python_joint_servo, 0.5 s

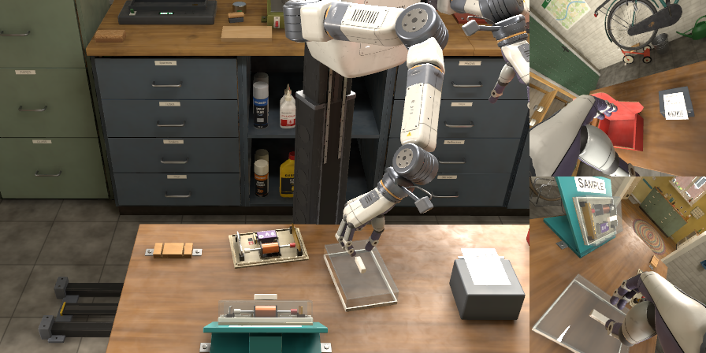R joints 103 -19 136 77 -163 -49 96, 572 -399 95, -1 0 -100, -33 -94 0, 24, tips 15 28 124, 24 66 125, 7 67 126, -10 40 66, -21 39 60. L joints 94 5 -70 77 54 -97 64, 623 -57 362, 0 0 -100, -100 0 0, 96, tips 15 12 123, 21 -106 124, 4 -106 125, -13 -107 122, -28 -104 102. Torso joints 772. Base. Camera 1360 -1112 1009, -70 42 -57, 51 86 0
right.servo_j([1.793, -0.338, 2.371, 1.337, -2.850, -0.848, 1.680])
right.gripper.move(0.024)
right.move_thumb(0.015, 0.028, 0.124)
right.move_index(0.024, 0.066, 0.125)
right.move_middle(0.007, 0.067, 0.126)
right.move_ring(-0.010, 0.040, 0.066)
right.move_little(-0.021, 0.039, 0.060)
left.servo_j([1.642, 0.091, -1.218, 1.346, 0.945, -1.688, 1.113])
left.gripper.move(0.096)
left.move_thumb(0.015, 0.012, 0.123)
left.move_index(0.021, -0.106, 0.124)
left.move_middle(0.004, -0.106, 0.125)
left.move_ring(-0.013, -0.107, 0.122)
left.move_little(-0.028, -0.104, 0.102)
torso.move(0.772)
base.move(0.000, 0.000, 0.000)

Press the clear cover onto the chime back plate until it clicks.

right.servo_j([1.771, -0.338, 2.365, 1.313, -2.838, -0.848, 1.691])
right.move_thumb(0.015, 0.027, 0.124)
right.move_middle(0.007, 0.067, 0.125)
right.move_little(-0.021, 0.039, 0.059)
